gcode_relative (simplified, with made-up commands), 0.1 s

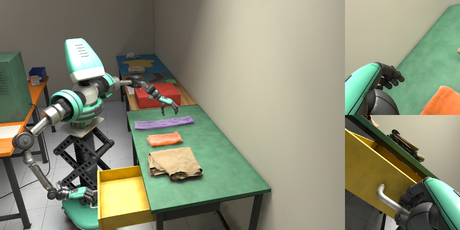R 278 -397 687, 47 32 -82, 69 45 57, 6, tips 15 41 123, 21 62 125, 4 61 125, -13 65 121, -28 62 110. L 555 245 1009, 20 4 -98, -96 -17 -21, 76, tips 15 -1 125, 21 -92 126, 4 -92 126, -12 -92 122, -27 -92 108. Base. Camera 1115 -1423 1841, -28 86 -43, 95 31 1

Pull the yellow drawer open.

T1 G91 G1 X-0.5 Y-1.0 Z2.0 A0.0 B0.0 C0.0 S30.9
T1 M100 (thumb) 0.0 -4.5 0.7
T1 M100 (index) 0.0 2.8 0.7
T1 M100 (middle) -0.1 3.8 -0.2
T1 M100 (ring) 1.0 3.1 -0.2
T1 M100 (little) 0.1 5.6 0.1
T2 G91 G1 X0.0 Y0.0 Z0.0 A0.0 B0.0 C0.0 S75.8
